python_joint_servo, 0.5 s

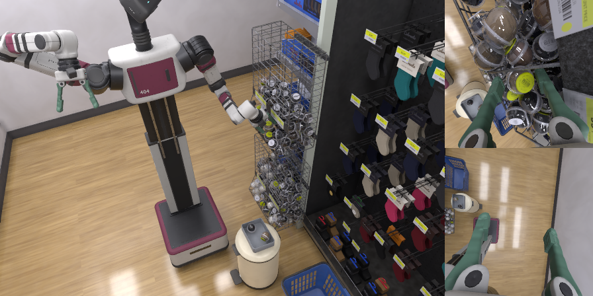R joints 45 127 134 -57 88 53, 252 -281 1382, 41 -16 -90, -15 -98 10, 100. L joints -27 20 113 -15 -95 -1, 153 480 936, -17 57 -81, 5 82 57, 59. Torso joints 931. Camera 1276 -99 1990, -70 21 -69, 36 93 -9
right.servo_j([0.781, 2.215, 2.331, -0.990, 1.532, 0.929])
right.gripper.move(0.100)
left.servo_j([-0.478, 0.346, 1.965, -0.268, -1.663, -0.011])
left.gripper.move(0.059)
torso.move(0.931)

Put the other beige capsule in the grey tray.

right.servo_j([0.784, 2.211, 2.331, -0.992, 1.536, 0.931])
left.servo_j([-0.479, 0.347, 1.960, -0.268, -1.654, -0.011])
left.gripper.move(0.044)
